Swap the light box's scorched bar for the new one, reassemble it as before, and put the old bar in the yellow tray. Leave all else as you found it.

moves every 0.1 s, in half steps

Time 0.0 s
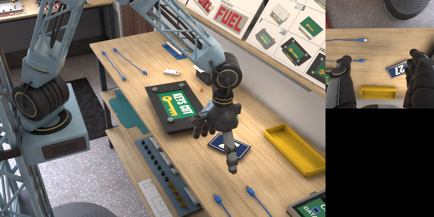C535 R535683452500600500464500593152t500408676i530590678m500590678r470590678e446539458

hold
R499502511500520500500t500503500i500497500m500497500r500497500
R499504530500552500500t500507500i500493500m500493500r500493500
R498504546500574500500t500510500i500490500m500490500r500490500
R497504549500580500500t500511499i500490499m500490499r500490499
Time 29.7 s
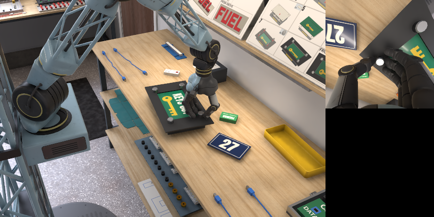C535 R530699525500600500420500560026t500475676i530521677m500525679r470520677e467550471

R498500499500596500500m500502499
R498500499499596502500t500498500r500503501
R498500499499596502500
R500500500500596500500i500501500r500502500
R499498502500596500500
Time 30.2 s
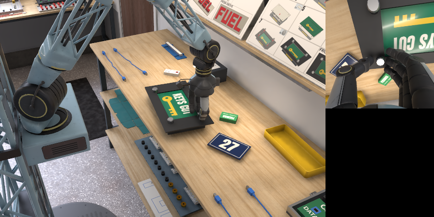C535 R530699525500600500498500600032t500471676i530525678m500527678r470525678e463546482

R497498501500596500500m500499500r500501500e488492534
R497500501499596502500
R498500499499596502500
R499500502500594500500
R499500502500594500500
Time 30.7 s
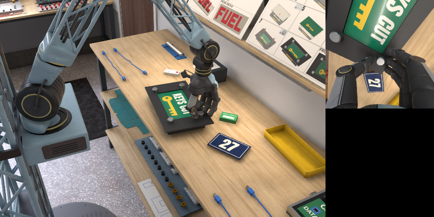C535 R530699525500600500578500562031t500471676i530526678m500526678r470526678e460544492

R499500502500596500500
R501500503499596502500
R501500503499596502500
R502500501498596499500
R502500501498596499500
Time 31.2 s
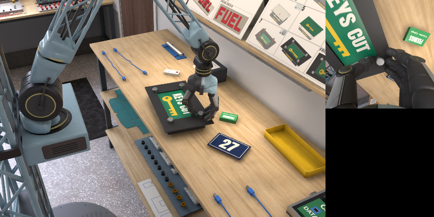C535 R530699526500600500597500476031t500471676i530526678m500526678r470526678e457543503

R499500502500596500500
R502500501500596500500
R502500501500596500500
R502500501500594500500
R500500500499594502500
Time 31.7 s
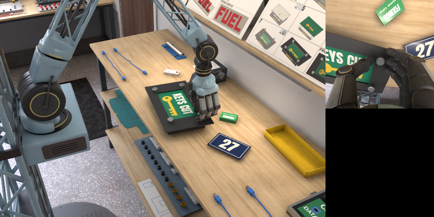C535 R530699526500600500540500408031t500471676i530526678m500526678r470526678e454544513

R500500500499596502500e492506531
R502500501500596500500
R501500498498596499500t500502500i500499500m500498500r500499500
R501500498499598502500t500506500i500496500m500494500r500496500
R502500501499598502500
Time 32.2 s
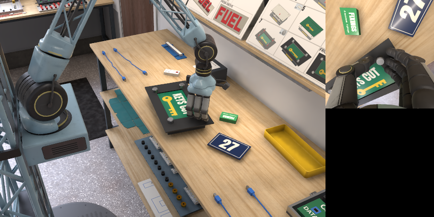C535 R530699526499600500451500413028t500473676i530525678m500524678r470525678e451546522

R503500499500572500500t500506500i500496500m500494500r500496500
R500500500498532499500i500496500m500500499r500496500
Rt500502499i500501500m500497499r500500499
R500500500500500500500t500506497i500499499m500495498r500499499
Rt500510496i500497499m500491498r500497499
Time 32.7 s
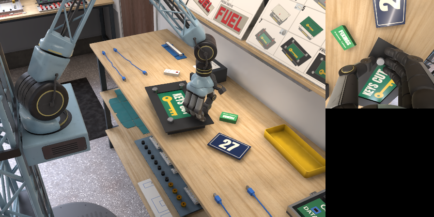C535 R531699526500600500425500433023t500478676i530521678m500523679r470521677e450547527

Rt500511496i500495499m500491497r500496499
R500500500500472500500t500511496m500490497r500496499
R497500501500432500500i500497499r500497499
R498498499500408500500m500489497
R498498499501400498500r500498500
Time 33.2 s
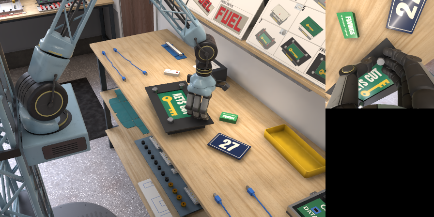C535 R531699526500600500459500409020t500480675i530516676m500523679r470517676e452546522

R498498499501400498500i500499500
R498498499500402500500
R498500499500402500500
R499498497500404500500t500510497m500488497
R499498497502404501500
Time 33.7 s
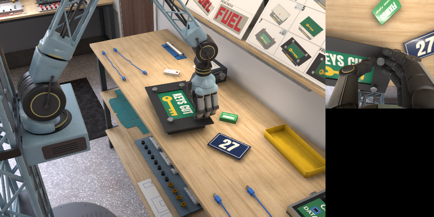C535 R530700526500600499541500409020t500480675i530515676m500523679r470515676e454544512

R499498497502404501500
R499498497501404498500
R499500497501406498500t500509497i500501500m500490497r500501500e512496457
R501500498502406501500t500507497m500491497
R501500498502404501500t500506498i500502501r500502501
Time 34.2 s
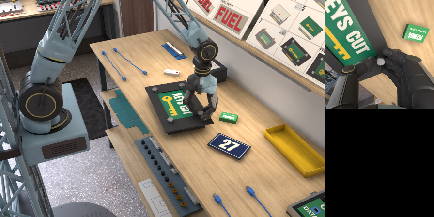C535 R530699526500600500599500485020t500480676i530516676m500523679r470516676e457543501

R501498498500404500500t500506498
R501498498500404500500t500508497m500491497
R501500498500404500500
R501498498500404500500t500507498
R500498500500406500500
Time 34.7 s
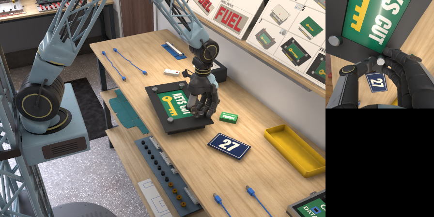C535 R530699525500600500572500570020t500479676i530517677m500523679r470517677e460544492

R500500500502406501500
R500500500502404501500
R500498500500404500500t500506498
R500498500500404500500m500492498r500501500
R502500501500402500500t500505498i500501500
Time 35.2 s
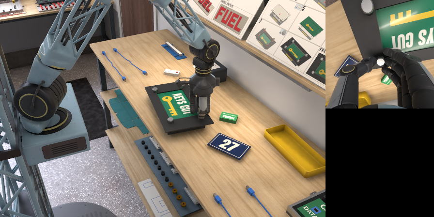C535 R530699525500600500499500600020t500479676i530517677m500523679r470517677e463546481

R502502501500402500500e517516450
R500500500500402500500
R500500500502400501500t500506498
R502500501502400501500t500507497i500499500m500491497r500499500
R500500500501402498500t500508497
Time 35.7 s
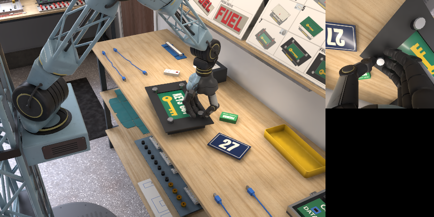C535 R531699525499600500413499550020t500479676i530518677m500523679r470518677e468551468

R500498500501414498500i500498500m500490497
R499496502500450500500r500499500
R500496500500484500500
R500492500
R500490500
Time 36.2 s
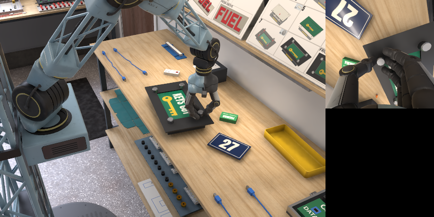C535 R531698526500600500401500510020t500480675i530516677m500523679r470517677e469553463

Rt500506498i500501500m500491497
hold
Rr500501500
Rt500505499
R500496500
R498480499500504500500
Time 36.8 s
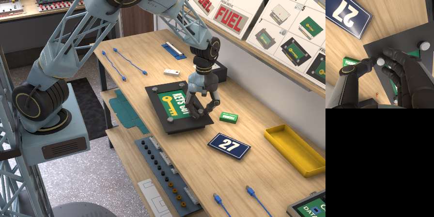C535 R531697526500600500401500511020t500480675i530517677m500523679r470517677e469552463

R498468504500510500500
R493472519500516500500
R487486541499522502500
R478494569499536502500m500492497
R471498593500548500500t500505498i500501500
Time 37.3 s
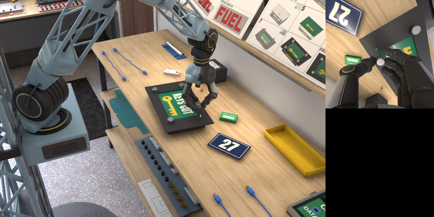C535 R528692534500600500405500530020t500479676i530517677m500523679r470517677e466549470

R467500606500552500500
R466500610500554500500m500491497
R466500608500554500500m500490497
R464500609500554500500t500507498i500499500r500499500
R464500609500554500500m500489497
